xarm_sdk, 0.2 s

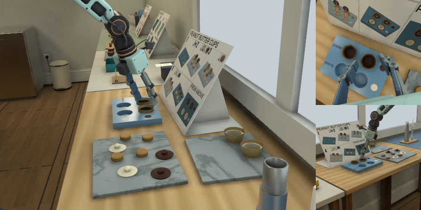R 598 96 74, 33 11 -94, 32 -95 0, 69. Camera 149 -833 436, 44 82 -36, 87 -49 -5
arm.set_servo_cartesian([598.2, 96.5, 73.7, 179.9, -20.3, 18.4])
arm.set_gripper_position(423)

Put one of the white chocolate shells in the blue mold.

arm.set_servo_cartesian([597.3, 63.5, 98.7, 179.9, -20.3, 19.4])
